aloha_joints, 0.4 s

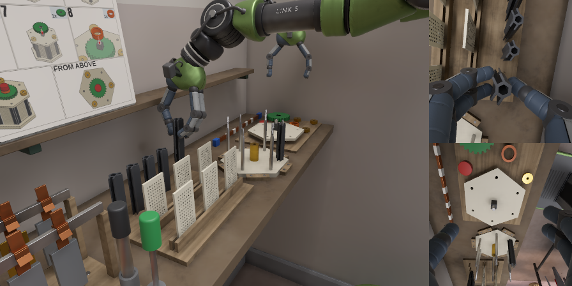R joints 0 -1 99 22 -63 164, 514 -157 203, -6 21 -98, -96 -28 0, 100, tips 0 -59 145, 12 58 147, -12 57 146. L joints 3 5 81 -25 -46 -171, 558 325 143, 0 32 -95, 99 13 4, 14, tips 0 16 145, 12 -16 146, -12 -16 146. Torso joints 842. Base. Camera 134 777 351, 55 -75 -36, -81 -58 -3
[0.056, 0.083, 1.418, -0.430, -0.794, -2.989, 0.11, 0.000, 0.016, 0.145, 0.012, -0.016, 0.146, -0.012, -0.016, 0.146, 0.005, -0.013, 1.731, 0.389, -1.097, 2.869, 0.79, 0.000, -0.059, 0.145, 0.012, 0.058, 0.147, -0.012, 0.057, 0.146, 0.842, 0.000, 0.000, 0.000]

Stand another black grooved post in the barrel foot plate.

[-0.118, 0.099, 1.569, -0.597, -1.117, -2.726, 0.00, 0.000, 0.008, 0.142, 0.012, -0.010, 0.144, -0.012, -0.009, 0.144, 0.005, -0.013, 1.730, 0.389, -1.097, 2.868, 0.79, 0.000, -0.058, 0.145, 0.012, 0.058, 0.146, -0.012, 0.058, 0.146, 0.842, 0.000, 0.000, 0.000]
